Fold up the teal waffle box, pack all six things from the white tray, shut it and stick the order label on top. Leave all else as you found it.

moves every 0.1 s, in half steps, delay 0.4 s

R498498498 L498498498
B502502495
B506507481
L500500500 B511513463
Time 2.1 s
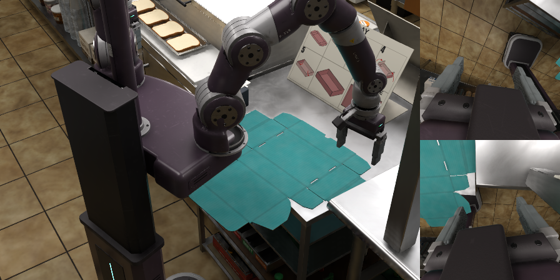C540 R583757540500600499571499430094e542643534 L418752681500600499571500430094e422645633

B516518447
B519521439
B520522437
B518520443
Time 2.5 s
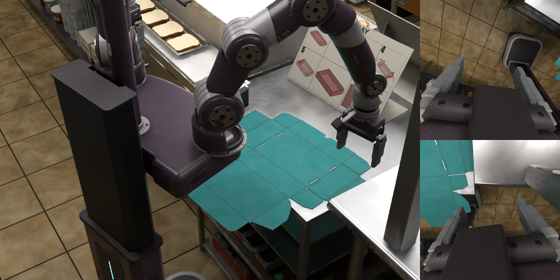C540 R582757537500600500568500427094e542643534 L422752684500600500569500427094e424645635

B514515455
R499500494 B508509471
hold
hold
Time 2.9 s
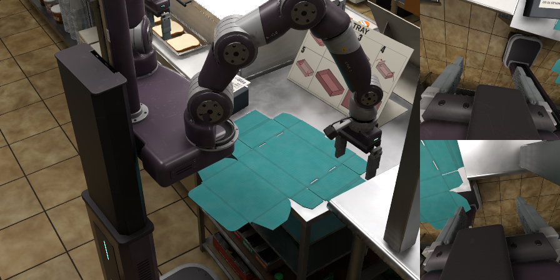C540 R577757526500600499553499415094e536643529 L449753701499600499553500415094e442645653

hold
hold
hold
hold
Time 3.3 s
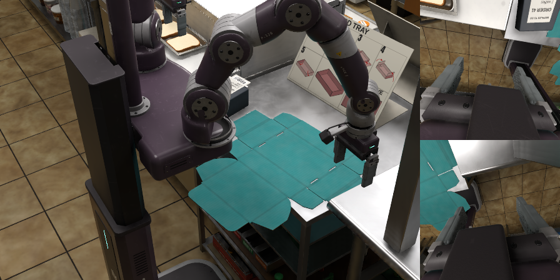C540 R575757522500600499549499413094e535643527 L457752703499600499549500413094e447645656

hold
hold
hold
R498500498 L498500498
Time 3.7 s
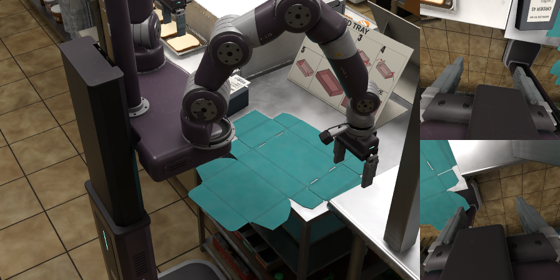C540 R576757522500600499549499413094e535643527 L456752703499600499549500413094e447645656

R498510500e500512500 L498510500e500512500
R498524500e500526500 L498524500e500526500
R498538498e502540500 L500540498e500538500
R500550498e506546499 L500550498e501546504
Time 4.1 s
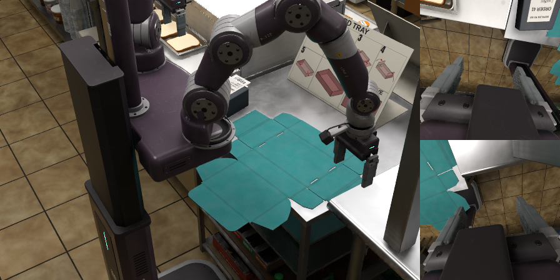C540 R576757522500600499549499413094e535643528 L456752703500600500549500413094e447645656

R500550498e506548499 L498550498e501546504
R500542498e500544500 L498542498e500542500
R498540498e498542500 L498540498e500542500
R498540498e500542500 L498540500e500542500
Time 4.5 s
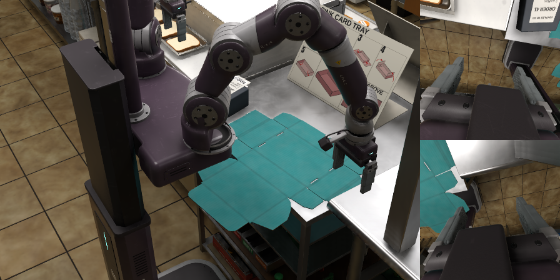C540 R575765522500600499549500413094e536651527 L456761703499600499549500413094e448653656

R498538500e500540500 L498538500e500542500
R500538500e500540500 L498538498e500540500
R498538498e498540500 L500538498e500540498
R498540498e500542500 L500540498e500542500
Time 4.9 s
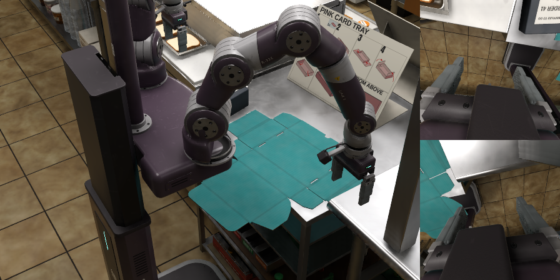C540 R576775522500600499549499413094e536660527 L456770703499600499549500413094e448662657

R498536498e498540500 L498536498e500540498
R500524498e492532501 L498524498e499532494
hold
R498500498 L498500498
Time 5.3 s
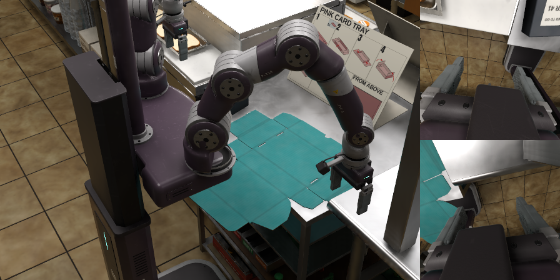C540 R576783522500600499549499413094e536669527 L457779703499600499549500413094e448670657

hold
R498502500
hold
R502502512 L511502494
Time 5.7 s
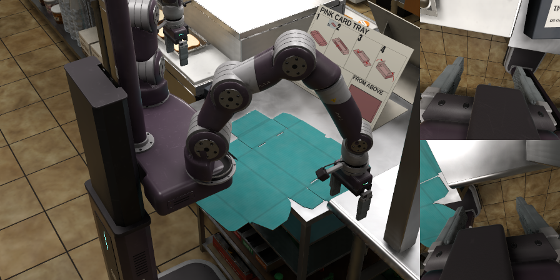C540 R576786522500600499549499413094e535673527 L456781703500600500549500413094e447674656

R514508554502496502500 L554510474500498498500
R526514599502492502500 L599518454498494498500
R534518622502492502500 L622522444498492498500
R535520628504492501500 L626522443497494496500
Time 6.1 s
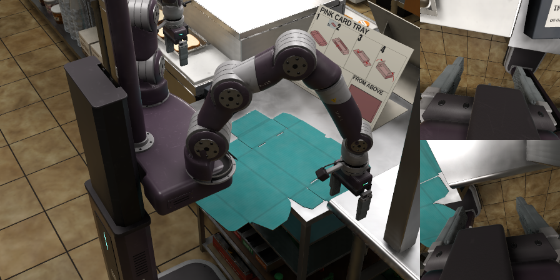C540 R576787523500600499549499413094e535673528 L457782703500600500549500413094e448674656

R533518628506492501500 L626522441497494494500
R533516626506492501500 L623520439495494495500
R533516626506492501500 L623520439495494497500
R533518626506492501500 L624520441497494494500
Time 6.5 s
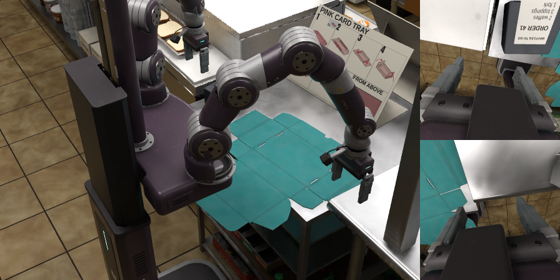C540 R581790543498600500553501415094e539676537 L477786694499600499553499415094e456675654

R533518628506492501500 L626522441497494494500
R533518628506492501500 L625522439497492494500
R533518628506492501500 L625520439497492494500
R529516615504492501500 L624520441495494495500
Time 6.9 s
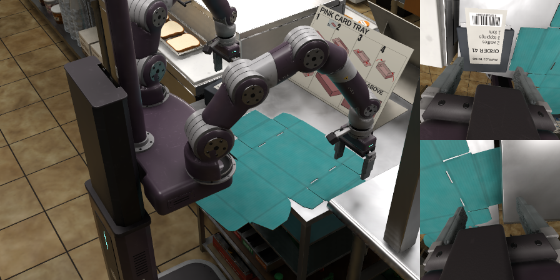C540 R588794570497600502557504418094e545684552 L503790682500600497556497417094e470679651

R517510570 L626520441495494495500
R505502526504498499500 L614518445497494494500
L569510463
hold
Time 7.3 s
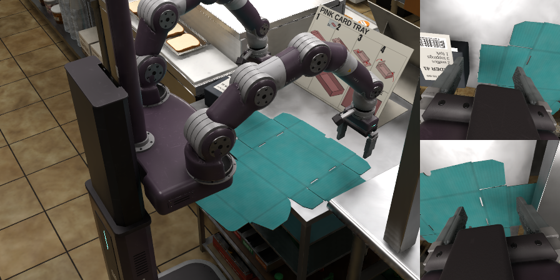C540 R596798599495600505562507422094e549701569 L533796669503600495561494421094e489689646

hold
hold
hold
hold
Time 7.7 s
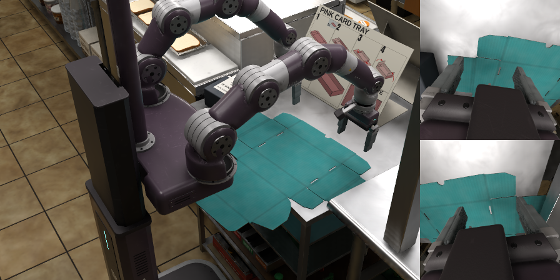C540 R597799602495600506563508423094e549703570 L549799662504600494563493423094e498696643

hold
hold
R498496498
R497496496 L498496498
